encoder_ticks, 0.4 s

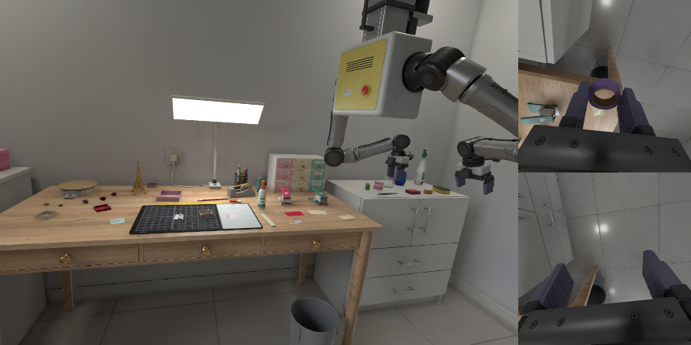R joints 40 46 -76 122 28 -81 74, 415 -182 995, 38 0 -93, 0 -100 0, 94. L joints -1 13 -32 124 11 -115 38, 304 120 969, 0 1 -100, 0 -100 -1, 40. Torso joints 543. Base. Camera -748 -903 1221, 30 93 -22, 95 -29 7
2502,2572,1187,3431,2369,1127,2890,94,2035,2201,1679,3456,2179,738,2484,40,543,0,0,2048

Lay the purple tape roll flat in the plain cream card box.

2502,2571,1187,3431,2369,1127,2890,94,2035,2202,1679,3456,2179,737,2483,36,543,0,0,2135
